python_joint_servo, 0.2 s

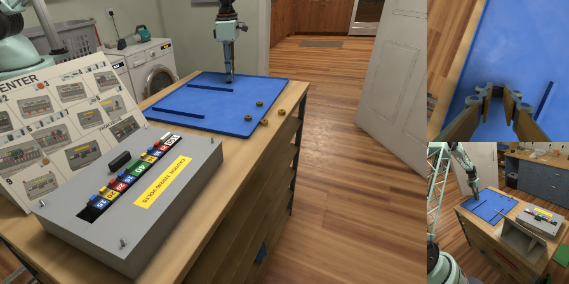R joints -37 55 84 0 41 -159, 756 536 918, 0 0 -100, 28 -96 0, 23. Torso joints 220. Base. Camera 1305 -487 1312, -46 69 -55, 86 51 -9
arm.servo_j([-0.638, 0.964, 1.462, -0.007, 0.714, -2.781])
arm.gripper.move(0.023)
torso.move(0.220)
base.move(0.000, 0.000, 0.000)

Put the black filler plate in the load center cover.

arm.servo_j([-0.634, 0.933, 1.463, -0.006, 0.743, -2.784])
arm.gripper.move(0.000)
